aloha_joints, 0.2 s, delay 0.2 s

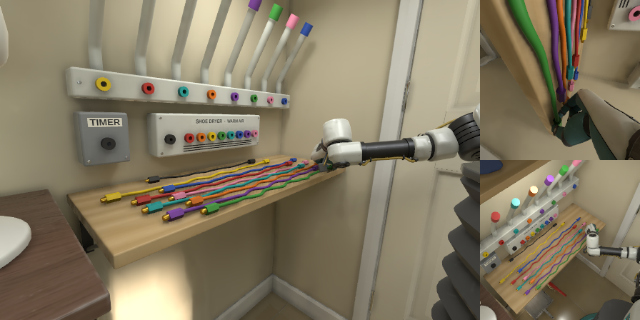R joints -10 53 102 -9 -85 26, 328 -625 793, -45 -68 -58, 86 -50 -9, 3, tips 15 34 124, 15 61 125, 6 44 67, -10 40 59, -21 40 54. Torso joints 255. Base. Camera 328 266 979, 37 -91 -20, -92 -38 3
[-0.170, 0.921, 1.786, -0.153, -1.483, 0.455, 0.03, 0.015, 0.034, 0.124, 0.015, 0.061, 0.125, 0.006, 0.044, 0.067, -0.010, 0.040, 0.059, -0.021, 0.040, 0.054, 0.255, 0.000, 0.000, 0.000]

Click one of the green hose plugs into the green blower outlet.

[-0.249, 1.092, 1.881, -0.010, -1.544, 0.560, 0.00, 0.016, 0.049, 0.119, 0.018, 0.045, 0.120, 0.006, 0.044, 0.063, -0.010, 0.041, 0.056, -0.022, 0.041, 0.051, 0.255, 0.000, 0.000, 0.000]
